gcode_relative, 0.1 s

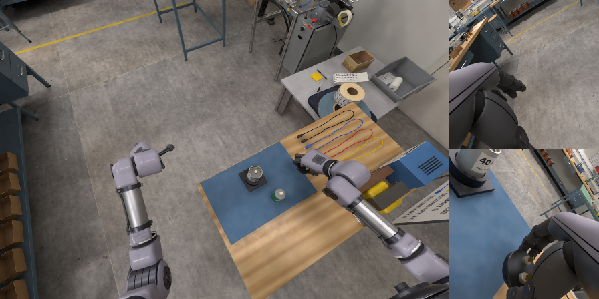R 376 -419 81, 11 -18 -98, 88 47 1, 48, tips 14 16 124, 23 78 125, 5 78 125, -11 40 59, -27 38 54. L 587 178 124, 8 -2 -100, -85 -52 -6, 96, tips 15 12 123, 26 -105 124, 5 -106 125, -16 -106 122, -40 -102 103. Base. Camera 218 -18 826, 41 -12 -90, -29 -96 0

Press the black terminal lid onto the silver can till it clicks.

T1 G91 G1 X4.1 Y22.1 Z9.5 A-0.3 B-0.1 C4.2 S33.2
